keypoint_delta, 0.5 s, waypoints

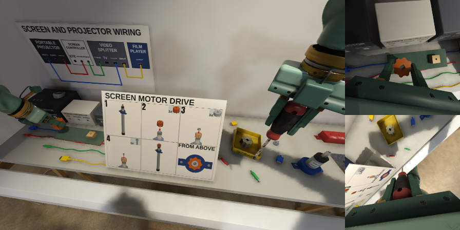R 237 217 199, -1 100 -2, 77 -1 -63, 32. L -510 437 412, 20 91 37, 88 0 -48, 44. Base. Camera 525, 0 69 72, 100 0 0

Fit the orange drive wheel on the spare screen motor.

R500500499526499480476499521 L615408419474501521501501490 B500500500
